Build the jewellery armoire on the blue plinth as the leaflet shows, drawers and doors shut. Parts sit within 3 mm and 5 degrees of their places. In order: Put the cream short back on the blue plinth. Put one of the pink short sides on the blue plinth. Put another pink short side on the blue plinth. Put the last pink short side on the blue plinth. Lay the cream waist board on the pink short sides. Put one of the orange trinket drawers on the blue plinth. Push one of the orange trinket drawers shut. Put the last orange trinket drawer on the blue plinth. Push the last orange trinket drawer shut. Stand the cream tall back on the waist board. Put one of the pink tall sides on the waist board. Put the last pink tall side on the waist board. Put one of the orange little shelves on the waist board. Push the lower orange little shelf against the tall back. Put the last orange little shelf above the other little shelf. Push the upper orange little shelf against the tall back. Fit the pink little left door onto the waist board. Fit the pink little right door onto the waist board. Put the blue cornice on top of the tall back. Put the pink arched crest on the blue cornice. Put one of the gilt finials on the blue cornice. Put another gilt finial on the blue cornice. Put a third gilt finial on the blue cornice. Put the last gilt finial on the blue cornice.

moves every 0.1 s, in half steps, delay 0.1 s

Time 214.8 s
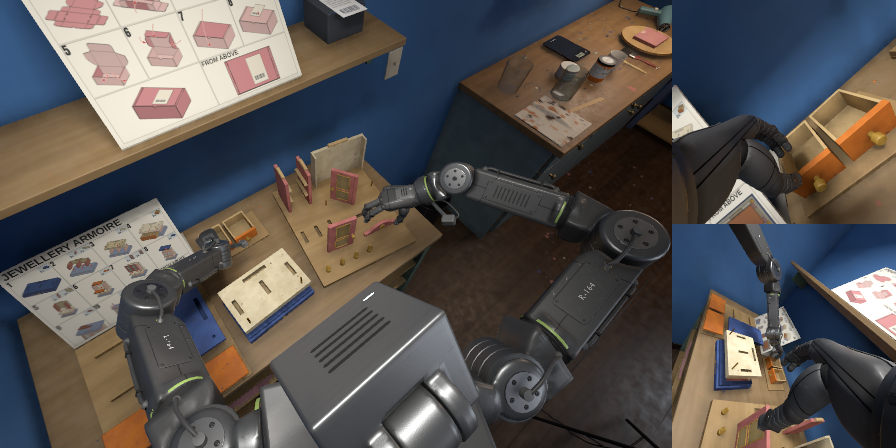C558 R536667357477597501403477499066t512500605i520579605m506579605r492534556l482533550e624619313 L409745378488598516559521422029t513481604i520440605m505440605r492466556l483467550e416659295

R585382506496522494500
R577382496498534495500
R565390488499542497500
R553400485500546500500
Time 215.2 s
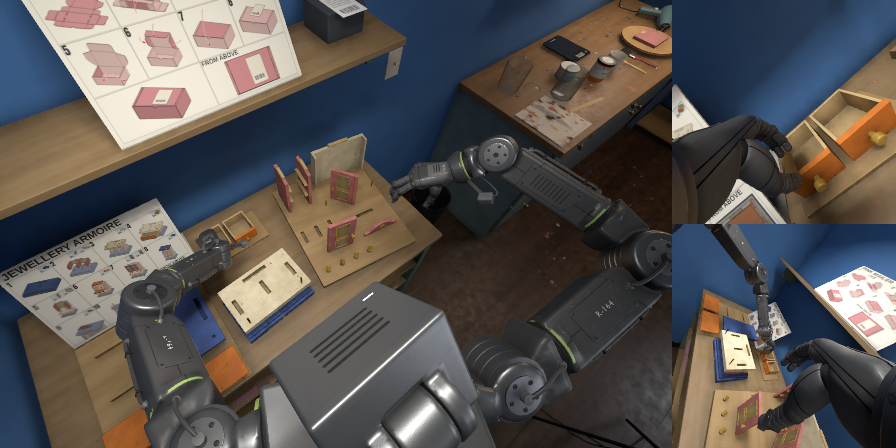C558 R549649358480598502403480510066t512500605i520579605m506579605r492534556l482533550e630620304 L409746378488598517559521422029t513481604i520440605m505440605r492466556l483467550e416659295

R540416485499544502500
R531432486501536503500
R520454490500524500500
R510474493500514500500
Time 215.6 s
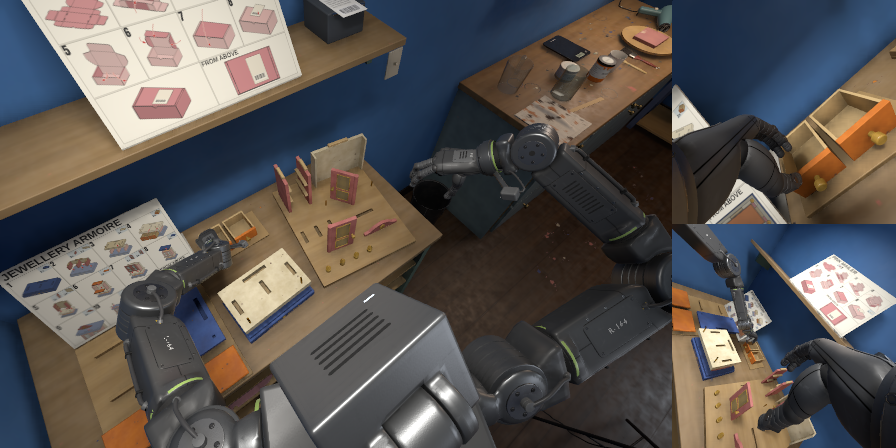C558 R556636356480598507408479532066t512500605i520579605m506579605r492534556l482533550e634621297 L409745378488598517559521422029t513481604i520440605m505440605r492466556l483467550e416659295

R504488495500506500500
hold
hold
hold
hold
